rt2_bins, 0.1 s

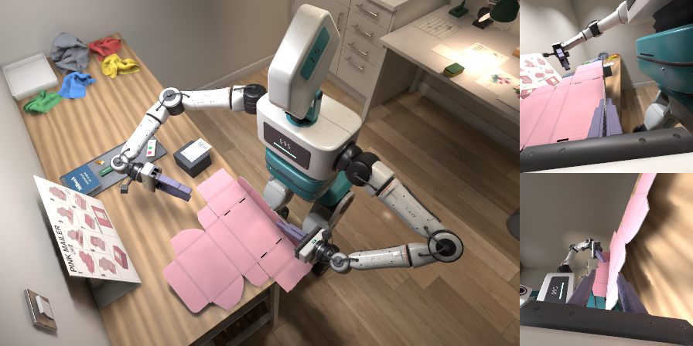R 452 -190 171, -40 87 -30, 9 -29 -95, 50. L 273 101 78, 2 -98 -22, -100 0 -9, 3. Base. Camera 702 454 1157, -41 -43 -81, -70 72 -3

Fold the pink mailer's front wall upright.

0 127 132 112 128 135 127 156 128 128 128 128 128 128 254 128 128 128
